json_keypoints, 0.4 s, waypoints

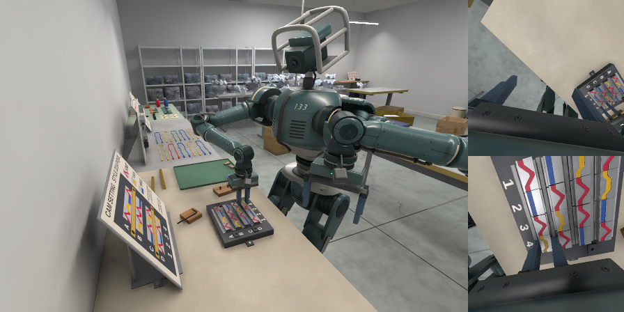R 303 -27 45, 0 0 -100, 98 -18 0, 21. L 297 349 232, 0 0 -100, 39 -92 0, 110. Base. Camera 752 634 574, -49 -79 -38, -85 53 0
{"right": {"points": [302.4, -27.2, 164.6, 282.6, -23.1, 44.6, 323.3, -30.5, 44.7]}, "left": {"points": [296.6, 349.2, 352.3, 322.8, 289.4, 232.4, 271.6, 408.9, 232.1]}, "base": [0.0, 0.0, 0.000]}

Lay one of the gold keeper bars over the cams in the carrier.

{"right": {"points": [302.4, -27.3, 164.3, 275.3, -21.8, 44.2, 330.6, -31.9, 44.4]}, "left": {"points": [296.8, 348.6, 352.2, 322.9, 288.8, 232.4, 271.7, 408.3, 232.1]}, "base": [-0.2, 0.0, 0.000]}
